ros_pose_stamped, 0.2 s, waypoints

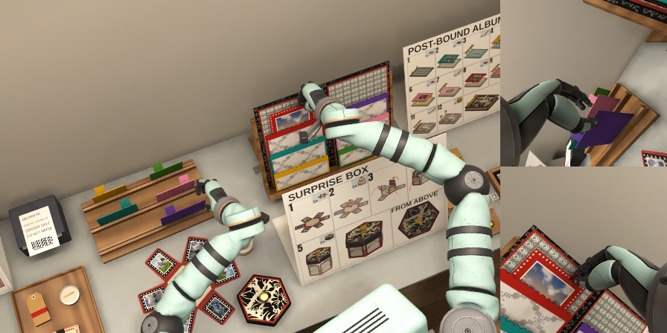R 721 -181 273, 31 3 -95, 95 -7 31, 0, tips 12 35 104, 19 44 105, 5 45 105. L 622 118 171, 27 35 -90, -96 1 -29, 25, tips 12 -21 104, 20 -58 105, 5 -58 105. Base. Camera 11 247 1676, 39 -16 -91, -38 -93 0
right_pose: {position: {x: 0.7212, y: -0.1808, z: 0.2732}, orientation: {x: 0.722, y: 0.674, z: 0.126, w: 0.094}}
right_gripper: {position: 0.0000}
right_thumb: {thumb_x: 0.0119, thumb_y: 0.0348, thumb_z: 0.1041}
right_index: {index_x: 0.0195, index_y: 0.0439, index_z: 0.1054}
right_middle: {middle_x: 0.0049, middle_y: 0.0452, middle_z: 0.1051}
left_pose: {position: {x: 0.6215, y: 0.1182, z: 0.1709}, orientation: {x: -0.704, y: 0.674, z: 0.023, w: 0.225}}
left_gripper: {position: 0.0249}
left_thumb: {thumb_x: 0.0124, thumb_y: -0.0206, thumb_z: 0.1041}
left_index: {index_x: 0.0203, index_y: -0.0582, index_z: 0.1052}
left_middle: {middle_x: 0.0053, middle_y: -0.0580, middle_z: 0.1054}
base: {forward: 0.0000, left: 0.0000, turn_left: 0.000}

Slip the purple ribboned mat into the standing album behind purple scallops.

right_pose: {position: {x: 0.7210, y: -0.1807, z: 0.2729}, orientation: {x: 0.722, y: 0.674, z: 0.126, w: 0.093}}
right_thumb: {thumb_x: 0.0125, thumb_y: 0.0435, thumb_z: 0.1010}
right_index: {index_x: 0.0182, index_y: 0.0382, index_z: 0.1032}
right_middle: {middle_x: 0.0047, middle_y: 0.0417, middle_z: 0.1035}
left_pose: {position: {x: 0.6258, y: 0.1255, z: 0.1530}, orientation: {x: -0.707, y: 0.670, z: 0.021, w: 0.226}}
left_gripper: {position: 0.0163}
left_thumb: {thumb_x: 0.0124, thumb_y: -0.0247, thumb_z: 0.1041}
left_index: {index_x: 0.0203, index_y: -0.0533, index_z: 0.1052}
left_middle: {middle_x: 0.0053, middle_y: -0.0528, middle_z: 0.1054}
base: {forward: -0.0001, left: 0.0000, turn_left: 0.000}
